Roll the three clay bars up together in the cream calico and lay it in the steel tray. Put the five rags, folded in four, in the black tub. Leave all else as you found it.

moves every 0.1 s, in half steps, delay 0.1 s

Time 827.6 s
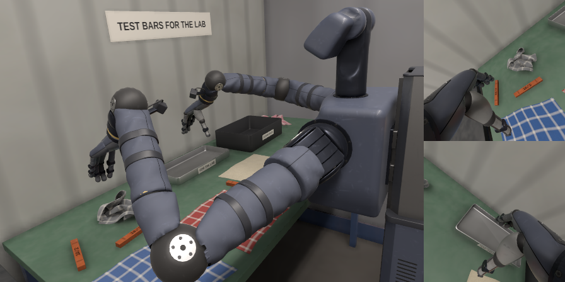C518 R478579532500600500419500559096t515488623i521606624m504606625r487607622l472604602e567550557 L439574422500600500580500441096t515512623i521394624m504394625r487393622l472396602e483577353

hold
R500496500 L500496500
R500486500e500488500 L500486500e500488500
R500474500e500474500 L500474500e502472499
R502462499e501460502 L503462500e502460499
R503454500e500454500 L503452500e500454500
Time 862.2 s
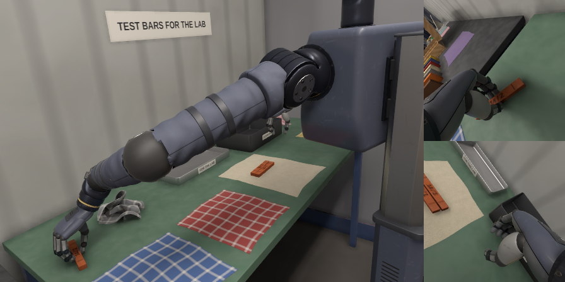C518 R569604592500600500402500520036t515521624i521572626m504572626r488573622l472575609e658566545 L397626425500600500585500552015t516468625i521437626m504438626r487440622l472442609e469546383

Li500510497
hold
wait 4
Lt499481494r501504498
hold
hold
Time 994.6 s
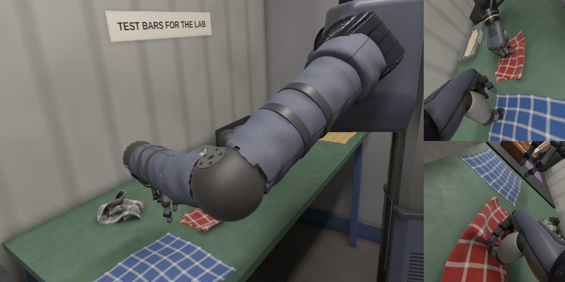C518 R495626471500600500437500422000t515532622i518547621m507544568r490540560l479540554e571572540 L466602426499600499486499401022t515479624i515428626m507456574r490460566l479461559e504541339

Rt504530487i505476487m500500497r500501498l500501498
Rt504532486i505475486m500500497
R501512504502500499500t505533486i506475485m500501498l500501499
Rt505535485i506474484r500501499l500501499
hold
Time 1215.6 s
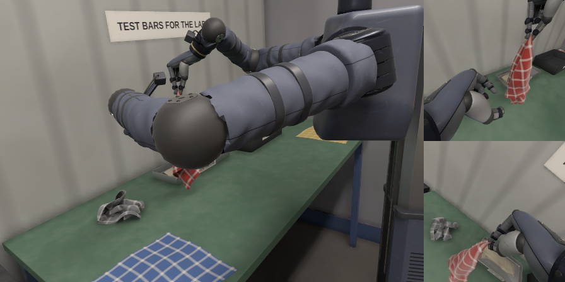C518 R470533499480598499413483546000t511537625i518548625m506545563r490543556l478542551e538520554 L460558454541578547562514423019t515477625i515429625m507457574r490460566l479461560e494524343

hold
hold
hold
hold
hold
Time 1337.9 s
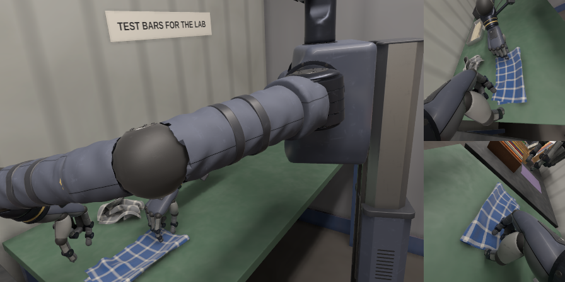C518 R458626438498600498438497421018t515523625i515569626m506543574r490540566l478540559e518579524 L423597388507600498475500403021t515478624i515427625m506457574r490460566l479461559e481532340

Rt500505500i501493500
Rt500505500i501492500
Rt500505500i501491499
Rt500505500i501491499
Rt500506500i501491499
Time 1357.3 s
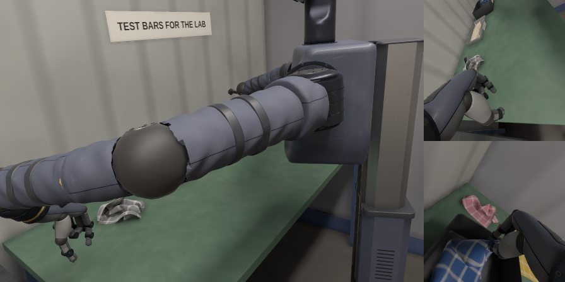C518 R556600670517597520562474574000t511536625i518550625m506545563r489543556l478542551e581537581 L422597388507600498475500403021t515478624i515427625m506457574r490460566l479461559e481532340

R479524476504512495500
R480522477504510495500
R480520480504508495500
R483520480505506496500
R483518480505506496500
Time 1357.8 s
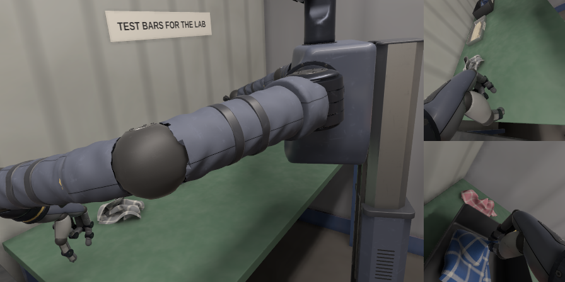C518 R550606664522595522567468567000t511536625i518550625m506545563r489543556l478542551e575541580 L422597388507600498475500403021t515478624i515427625m506457574r490460566l479461559e481532340

R484518479502504496500
R484516482502504496500
R485516484503504498500
R485516484503504498500
R486516485502504496500
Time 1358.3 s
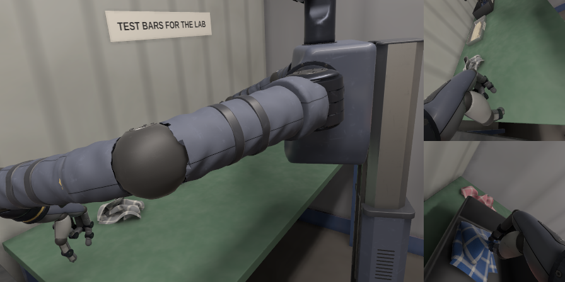C518 R546611660526593524569464563000t510536625i518550625m506545563r489543556l478542551e571544579 L422597388507600498475500403021t515478624i515427625m506457574r490460566l479461559e481532340

R486518485502504496500
R488518487503504498500
R489518488503504498500
R490516490503504498500
R491516492
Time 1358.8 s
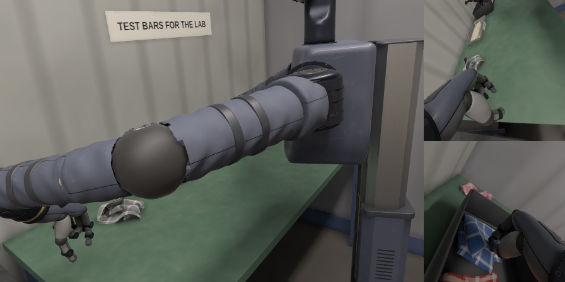C518 R543615656530592526570461560000t510536625i518550625m506545563r489543556l478542551e566548578 L422597388507600498475500403021t515478624i515427625m506457574r490460566l479461559e481532340

R494516495500502497500
R496516498
R499516498
R500516500
R501516502
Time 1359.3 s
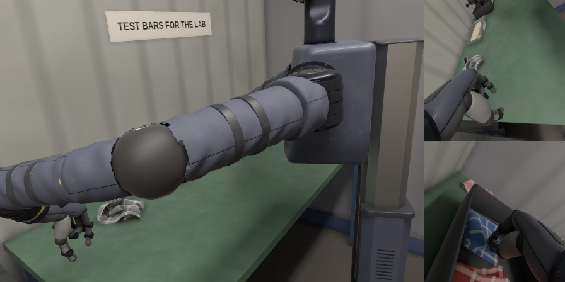C518 R542620655531591526570459559000t510536625i518550625m506545563r489543556l478542551e561552576 L422597388507600498475500403021t515478624i515427625m506457574r490460566l479461559e481532340

R501512502
R500510500
Rt505505499i500497499m500500502r500500502l500499501
Rt505494500i498512501m500499507r500499503l501499503
R499498498t504486500i497521501m500499507r501498508l501498507
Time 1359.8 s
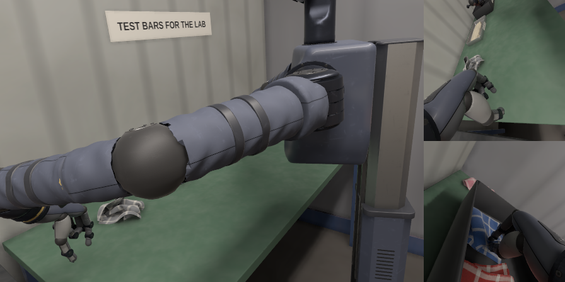C518 R542623655531591526570459559000t511536625i518551626m506545564r490542557l478541552e559554575 L422597388507600498475500403021t515478624i515427625m506457574r490460566l479461559e481532340

Rt503485500i497524500m500500506r500499505l501499505
R499498498500500503500i499513499m500500505
R498498497t500496500i500504499r500500502l500500502
R498498497
R495498496m500500501r500500502l500500502
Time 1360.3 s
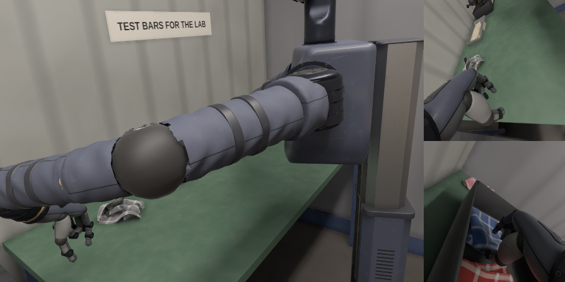C518 R541622655530592526570460559022t515521625i515573625m506544574r490541564l479539558e560553575 L422597388507600498475500403021t515478624i515427625m506457574r490460566l479461559e481532340

R495498496498500501500r500500502
R495500496
R496498495498500501500
R495498494
R496496495498500501500
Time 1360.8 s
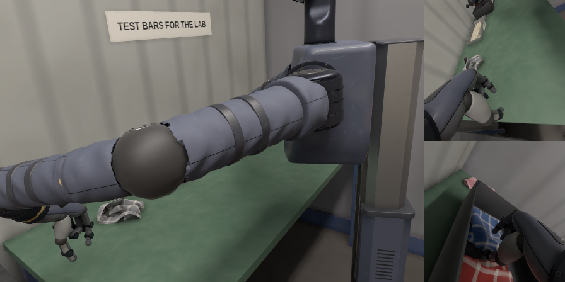C518 R540622654530592525571462559022t515521625i515573625m506544574r490541566l478540559e560553576 L422597388507600498475500403021t515478624i515427625m506457574r490460566l479461559e481532340

R495496496
R495494496498500501500
R495492494
R495484494498498504500
R495478494498496504500
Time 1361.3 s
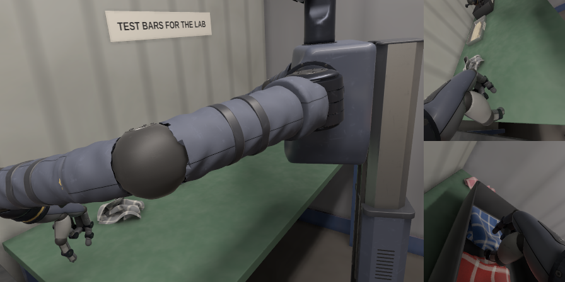C518 R538620652529593524571463560022t515521625i515573625m506544574r490541566l478540559e561552576 L422597388507600498475500403021t515478624i515427625m506457574r490460566l479461559e481532340

R495474494497496502500
R495472494497496502500
R494468492496492505500
R498462491495488506500
R503454490492484509500
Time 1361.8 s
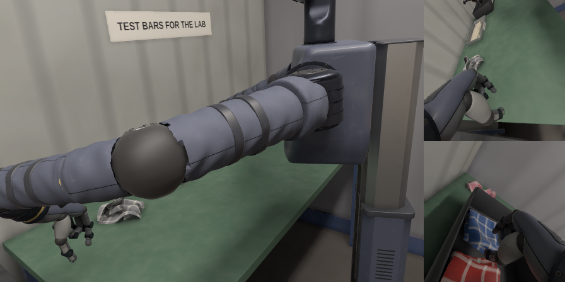C518 R537613650523595523569468565022t515521625i515573625m506544574r490541566l478540559e568546579 L422597388507600498475500403021t515478624i515427625m506457574r490460566l479461559e481532340

R506448491489482508500
R504448489489480508500
R503450488489478508500
R501450484489476508500
R501450482490476507500
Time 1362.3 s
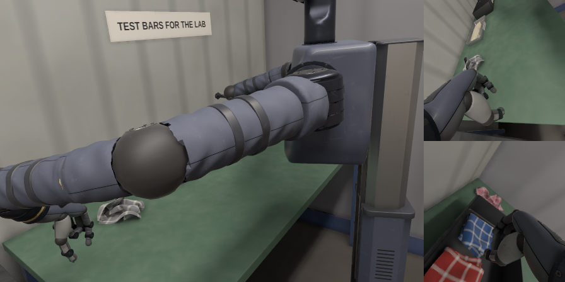C518 R537599647512598517557479579022t515521625i515573625m506544574r490541566l478540559e583536580 L422597388507600498475500403021t515478624i515427625m506457574r490460566l479461559e481532340

R502452479490474507500
R502452476489472506500
R500454477491474504500
R500458480491476504500
R500466483492478503500
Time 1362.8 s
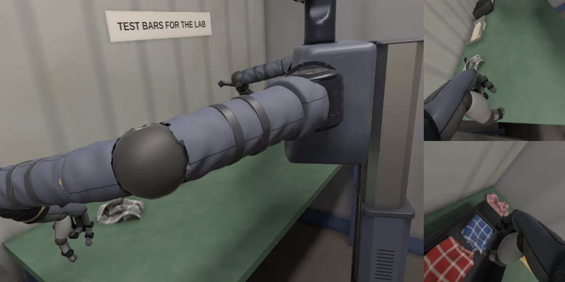C518 R537586641504599510537489592022t515521625i515573625m506544574r490541566l478540559e597527579 L422597388507600498475500403021t515478624i515427625m506457574r490460566l479461559e481532340

R499474486494484502500
R501486492496492501500
hold
hold
hold
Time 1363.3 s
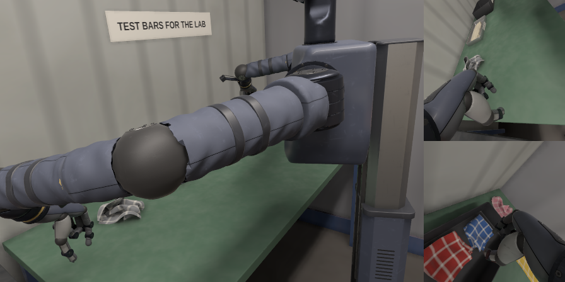C518 R537582638502600507527493596022t515521625i515573625m506544574r490541566l478540559e602523577 L422597388507600498475500403021t515478624i515427625m506457574r490460566l479461559e481532340

hold
R488502487500492500500 L501500504500496500500
R474504475500484500500e503506500 L500498513500492500500
R466504465500480500500e498506501 L500496517499490498500
R461502462498478501500e500502500 L500496520499490498500
R456504458498474501500e498502501 L500498523497488500500
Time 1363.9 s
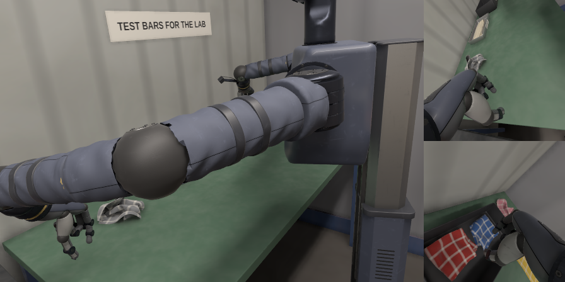C518 R532582634501600507518493598022t515521625i515573625m506544574r490541566l478540559e603524577 L423596390507600498480500402021t515478624i515427625m506457574r490460566l479461559e481531339

R454506455498472501500 L501498524497486500500
R450506450498470501500 L501496524500486500500
R449506448499468498500 L499494526500486500500
R446506445499468498500 L500494527497486500500e497488502
R445506444498468501500 L500496530497486500500e495484504
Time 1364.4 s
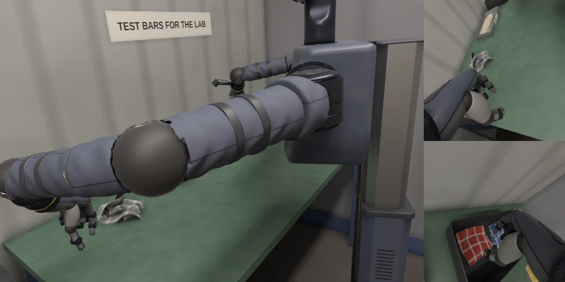C518 R519584621500600506491494599022t515521625i515573625m506544574r490541566l478540559e601525578 L422596397508600498492498400021t515478624i515427625m506457574r490460566l479461559e481531339

R447506442498466501500 L499498528499484498500e500492503
R447506442497466500500 L500496527499484498500
R447506440497468500500 L500496527499484498500
R447506440498468501500 L500498527499486498500
R450506440498468501500 L500498527499486498500
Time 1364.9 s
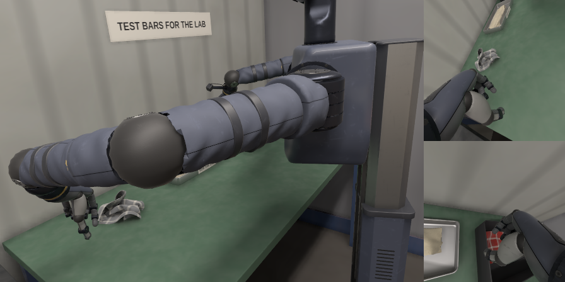C518 R505586605499600504462496592022t515521625i515573625m506544574r490541566l478540559e596527579 L422595404510599497507496400021t515478624i515427625m506457574r490460566l479461559e480528340

R453506440499470498500 L500498527497486500500
R457506440499472498500 L502500526499486498500
R460506437498472501500 L501500524499488498500
R462506433498472501500 L500500523499488498500
R463506430499472498500 L501500522499488498500
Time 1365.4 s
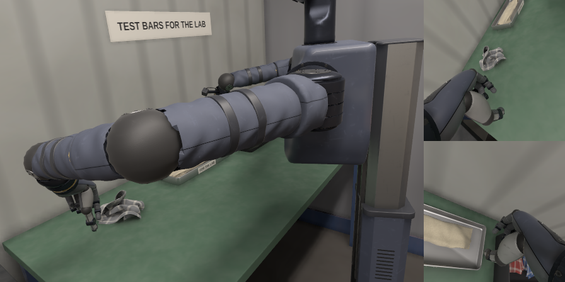C518 R492587589498600502437497578022t515521625i515573625m506544574r490541566l478540559e589531580 L423594412512599496519494402021t515478624i515427625m506457574r490460566l479461559e479527342

R464506429499472498500 L501500522499488498500
R468506427498472501500 L500500523499488498500e494488509
R469506426498472501500 L500500523497488500500
R471508424499472498500 L501498522497488500500
R471508424499472498500e460512500 L501500522499488498500
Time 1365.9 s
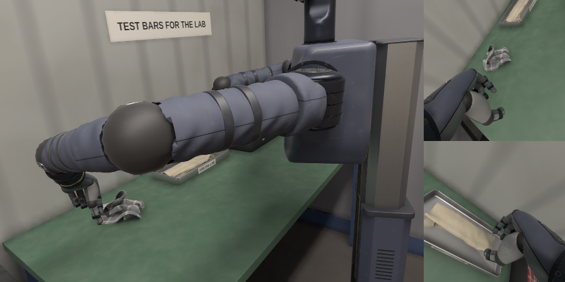C518 R483589569498600501419498559022t515521625i515573625m506544574r490541566l478540559e580535581 L423594418514599496530492405021t515478624i515427625m506457574r490460566l479461559e477525344

R470506423499474498500 L500500523499488498500
R470504423500474500500 L501500524499488498500
R471506422499476498500 L501498524499486498500
R471506424499478498500 L502500526499486498500
R468506424499478498500 L502500526499486498500e492482516
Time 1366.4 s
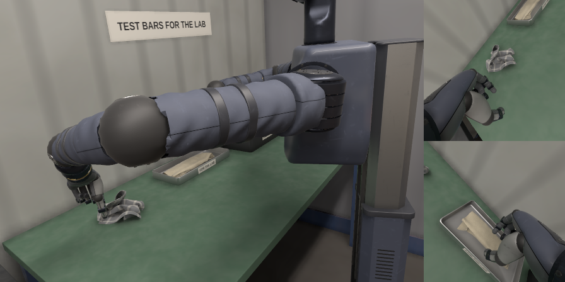C518 R474591548499600500407499537022t515521625i515573625m506544574r490541566l478540559e568539580 L423594424516599497541490409021t515478624i515427625m506457574r490460566l479461559e476523347

R466506421499478498500 L500502527500484497500
R463506418496478498500 L498500531500484497500
R461508414495478496500 L501502534499482496500
R459506411494480495500e426514471 L502502536498480497500
R463506413492482496500e429510468 L501504534498480497500
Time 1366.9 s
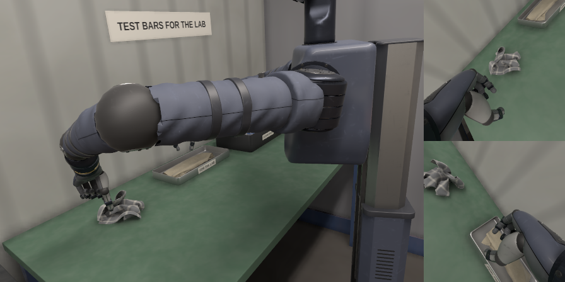C518 R465593526502600498402502517022t515521625i515573625m506544574r490541566l478540559e551545575 L423595432519598499554488417021t515478624i515427625m506457574r490460566l479461559e473520353

R464504422493484498500 L502504533500482497500
R472506436495486496500 L502502529500486497500
R478502451495488496500 L500502520500490497500
R490500473 L500502510500494500500
L502500503
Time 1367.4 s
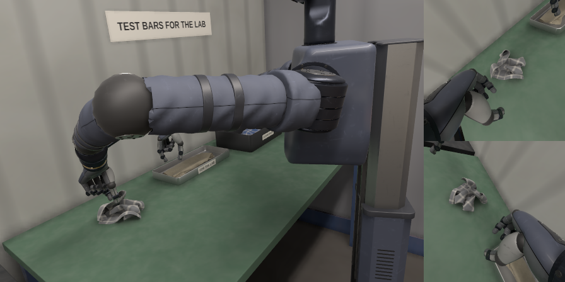C518 R456594507507600493400507502022t515521625i515573625m506544574r490541566l478540559e535548567 L424596440522597501565486426021t515478624i515427625m506457574r490460566l479461559e470517359

hold
hold
R492500486506496501500t500505500i500496500 L497496492503500500500
R482502473511490502500t500506500i500495500 L494490485504500499500
R476500461515488504500t500506500 L492488476507502500500
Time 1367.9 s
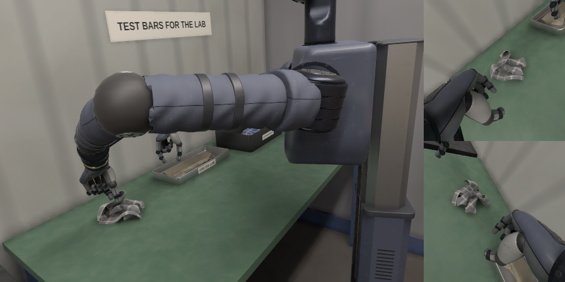C518 R455594505507600494400507501021t515522625i515572625m506544574r490541566l478540559e533549566 L424595441522598502566487426021t515478624i515427625m506457574r490460566l479461559e470517359

R475500456518486504500i500495500 L492486473509502498500
R473502450521484504500t500504499i500496499m500500499r500500499 L492484473509500498500e512504473
R470502450521484504500t500501500i500498500m500500501r500499500 L491482474510500500500e514504472
R470502447522482506500t500504499i500497499m500500499 L491480472510502500500e514506472
R469502446523482508500t500499500i499500500m500500501 L492482469510502500500
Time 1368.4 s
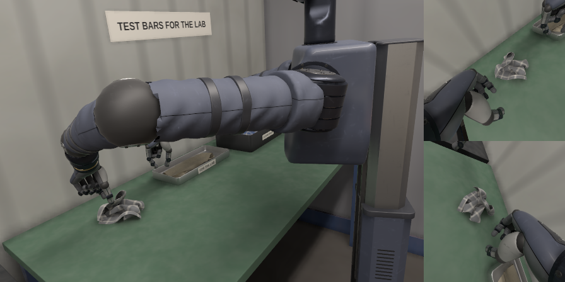C518 R448595493503599512401505488010t515529624i516565625m506543574r490540566l478540559e520548555 L421591434522597509566492425021t515478624i515427625m506457574r490460566l479461559e474519352

R468502444522482509500 L490480470510502500500
R468502444520482510500e458490447 L490480470509502498500
R469502448520482510500 L491480472509502498500
R470504453518482511500 L494480475509502498500
R471508454517482512500 L494480475509500498500
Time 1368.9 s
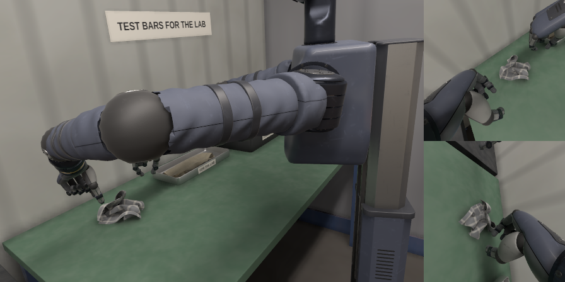C518 R439595480492595531404501472011t515528624i515565625m506543575r490540566l478540559e508546541 L419586426523596518564499423021t515478624i515427625m506457574r490460566l479461559e477522345

R468510454516480515500 L492482476509500496500
R464514455516480518500 L493480478509502496500
R459520456516478521500 L495480476510502497500
R456524458514478522500e486510458 L494480475510502497500
R456526461514478522500e488510461 L495478476509502496500
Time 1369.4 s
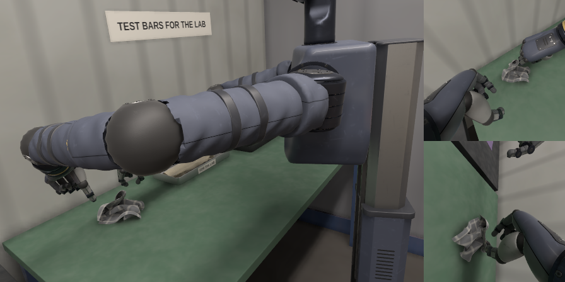C518 R428598468472586543411494454011t515528624i515566625m506543575r490540566l478540559e502547529 L417580420526593526563504423021t515478624i515427625m506457574r490460566l479461559e480524340

R455528464511480522500e492516463 L493478478508500497500
R457532470508480521500 L494480479508500497500
R459530476506482521500 L496480481509502496500
R462528483505486516500 L497482482506502495500
R470528490504490512500 L497484482505500496500
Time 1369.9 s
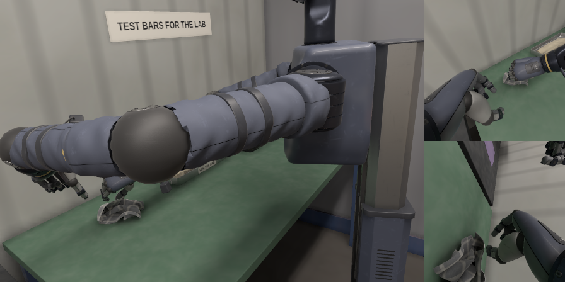C518 R415605459448574544423483438011t515528624i515566625m506543575r490540566l478540559e500552519 L416575414529590533563508423021t515478624i515427625m506457574r490460566l479461559e482526338

R476526498502494509500 L496486485505500496500
R480522507 L498490487504502495500
R483520510 L497490490
R484520512498500501500 L498490491502500499500
R485520514 L498490491503500498500
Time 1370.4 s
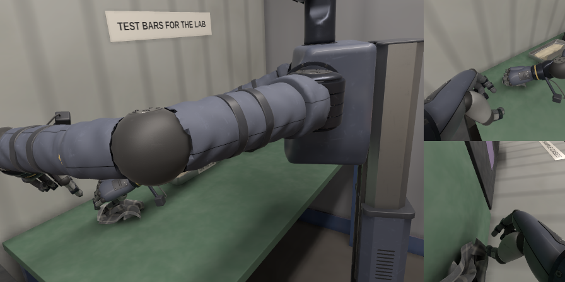C518 R408612458442569543428480434011t515528624i515566625m506543575r490540566l478540559e501556514 L415571410533587536562509422021t515478624i515427625m506457574r490460566l479461559e482526338

R488514511 L500492493
R490510507 L499496496500500497500
R494506505 L500498497
hold
hold
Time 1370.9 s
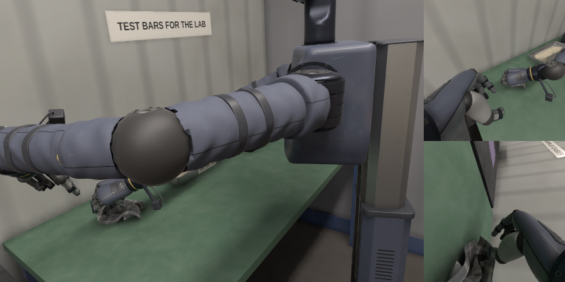C518 R405615461442569543428479434011t515528624i515566625m506543575r490540566l478540559e501558513 L414570409534586537563508422021t515478624i515427625m506457574r490460566l479461559e482526338

hold
R500506500
R498512501
R497514502
R495512504
R494510505
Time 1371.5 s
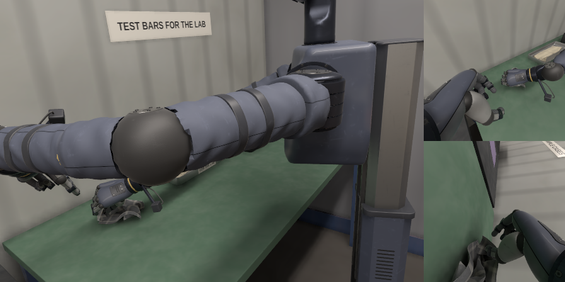C518 R404618461442569542428479434011t515528624i515566625m506543575r490540566l478540559e501560512 L414570409534586537563508422021t515478624i515427625m506457574r490460566l479461559e482526338

R492510506e506516495
R489508508e508518494
R488508511e504514492
R489504508e505510494
R492504506e506512495
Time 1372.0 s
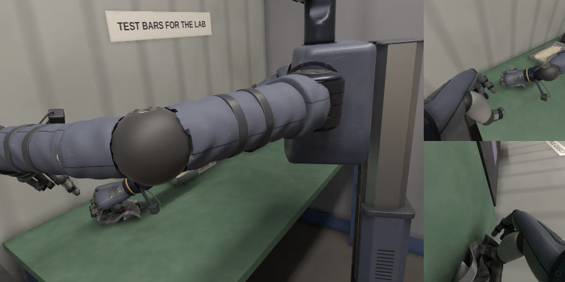C518 R402620463442569542428479434011t515528624i515566625m506543575r490540566l478540559e503563510 L414570409534586537563508422021t515478624i515427625m506457574r490460566l479461559e482526338

R497502502
hold
hold
Rt500504500i500497500
hold
